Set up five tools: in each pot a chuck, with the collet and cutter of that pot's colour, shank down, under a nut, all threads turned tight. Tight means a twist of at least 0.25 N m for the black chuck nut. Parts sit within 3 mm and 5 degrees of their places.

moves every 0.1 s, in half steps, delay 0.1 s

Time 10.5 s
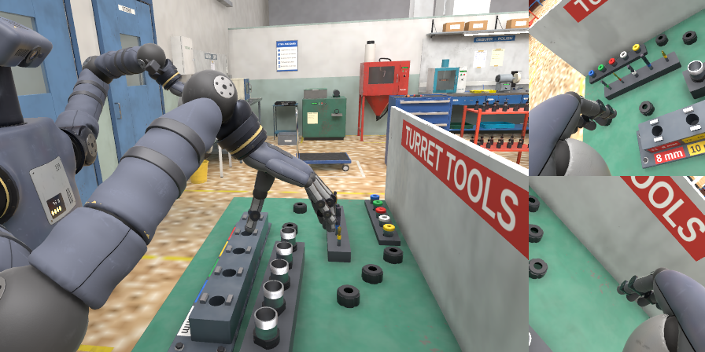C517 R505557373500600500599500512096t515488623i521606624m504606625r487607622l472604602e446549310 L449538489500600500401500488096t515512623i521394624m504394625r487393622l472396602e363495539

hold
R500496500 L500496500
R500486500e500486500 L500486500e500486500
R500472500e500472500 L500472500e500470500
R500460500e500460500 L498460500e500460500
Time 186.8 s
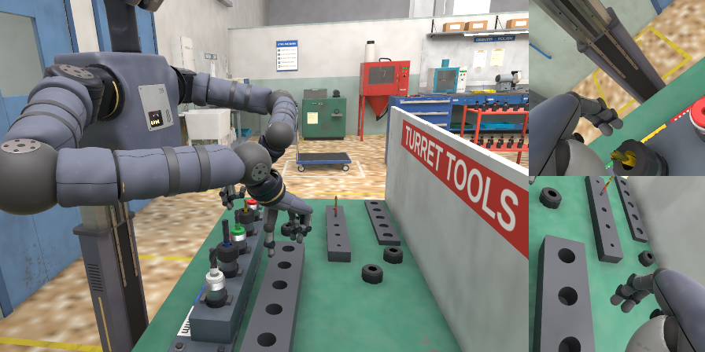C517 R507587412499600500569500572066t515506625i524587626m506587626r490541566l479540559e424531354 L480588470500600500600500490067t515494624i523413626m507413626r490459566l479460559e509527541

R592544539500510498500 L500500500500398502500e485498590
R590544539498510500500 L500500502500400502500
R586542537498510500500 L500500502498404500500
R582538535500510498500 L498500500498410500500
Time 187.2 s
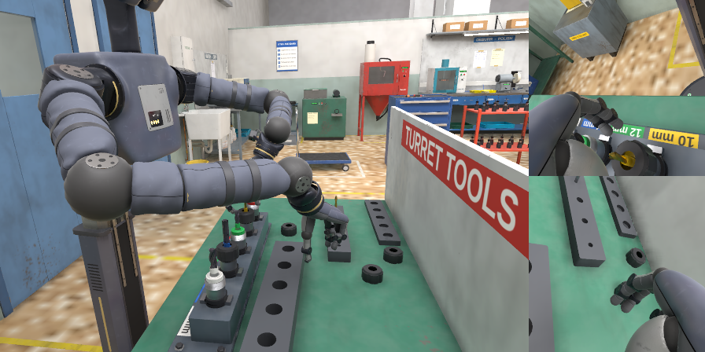C517 R527596420499600500574501567066t515506625i524587626m506587626r490540566l479539559e442538366 L480587470500600501579500561067t515494624i523413626m507413626r490460566l479460559e506528560

R582540535500510496500 L498498500500422500500
R588542535500510498500 L498496500500438500500
R586540533500510498500 L500492500500462502500e494496516
R580536531498510498500 L502484502500484502500e500486508
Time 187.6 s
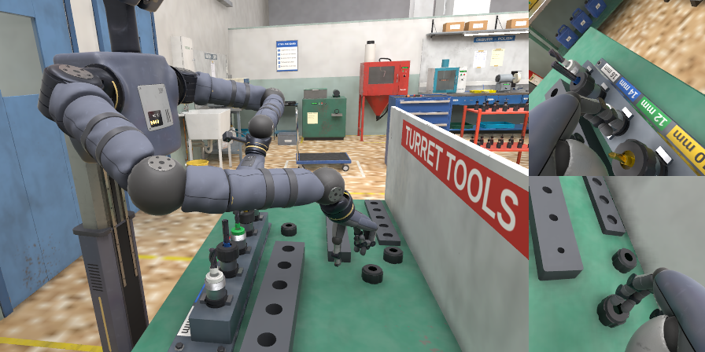C517 R545605428499600501579500562066t515506625i524587626m506587626r490540566l479539560e456543382 L480587470500600500533500594067t515494624i523413626m507413626r490460566l479460559e502527570

R560530525498508498500 L514468512500490500500
R538520516 L528454524500486500500
R516510504500502498500 L538462534500482500500
R504502502 L544484540500480500500
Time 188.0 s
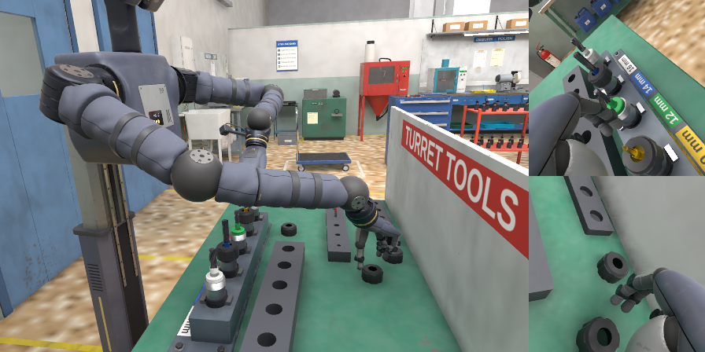C517 R559611434499600500582501558066t515506625i524587626m506587626r490540566l479539560e466544398 L483581473500600500521500598067t515494624i523413626m507413626r490460566l479460559e501522574

L548520544500478500500
R500500500 L552552544500476500500
L554572546502476500500
L554576546502476500500
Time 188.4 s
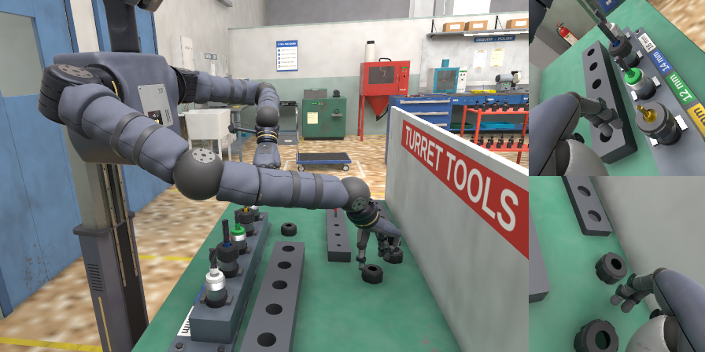C517 R559611434500600500582500557066t515506625i524587626m506587626r490540566l479539560e466544399 L494584482500600499505501600067t515494624i523413626m507413626r490460566l479460559e495522584

L554576546500476498500
L554576546500476498500
L548570544500478500500e484514514
L544562540500480500500
